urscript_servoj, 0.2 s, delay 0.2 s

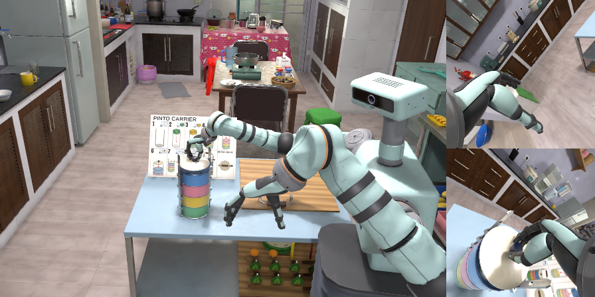R joints 62 45 -25 76 63 -105 77, 656 -330 256, 6 -4 -100, 91 -41 7, 16, tips 13 23 104, 20 52 105, 5 53 105. L joints -8 109 57 98 141 -112 59, 373 420 520, 0 0 -100, -100 0 0, 81, tips 13 10 103, 18 -89 104, 3 -90 105. Torso joints 281. Base. Camera 351 1077 988, 12 -89 -43, -99 -15 3
servoj([1.0783, 0.7846, -0.4376, 1.3216, 1.0934, -1.8258, 1.3510]) # right
rq_move(203) # right
set_thumb([0.013, 0.023, 0.104]) # right
set_index([0.020, 0.052, 0.105]) # right
set_middle([0.005, 0.053, 0.105]) # right
servoj([-0.1455, 1.9109, 0.9891, 1.7158, 2.4685, -1.9608, 1.0367]) # left
rq_move(0) # left
set_thumb([0.013, 0.010, 0.103]) # left
set_index([0.018, -0.089, 0.104]) # left
set_middle([0.003, -0.090, 0.105]) # left
set_torso([0.281])
set_base([0.000, 0.000, 0.0000])

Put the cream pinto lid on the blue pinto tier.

servoj([1.0502, 0.7863, -0.4391, 1.3208, 1.0719, -1.7807, 1.3371]) # right
rq_move(249) # right
set_thumb([0.014, 0.036, 0.100]) # right
set_index([0.019, 0.045, 0.103]) # right
set_middle([0.006, 0.047, 0.103]) # right
set_base([0.000, 0.000, 0.0002])
